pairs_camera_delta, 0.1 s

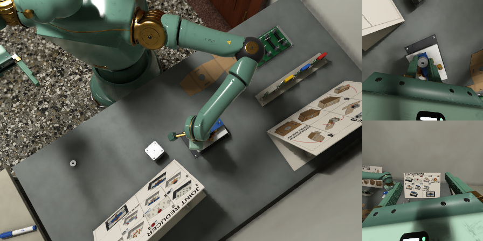R -417 -63 754, 66 75 -2, -70 61 -36, 110. L 52 68 1153, -1 21 98, 3 -98 22, 24. Base. Camera 1241, 0 -22 -98

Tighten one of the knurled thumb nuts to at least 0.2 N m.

R: position x=+0 y=+0 z=+0 | L: position x=+0 y=-1 z=+1 rotation rx=-0.5 ry=+5.8 rz=+25.4 grip=-12 | base forward=+0 left=+0 turn_left=+0.0
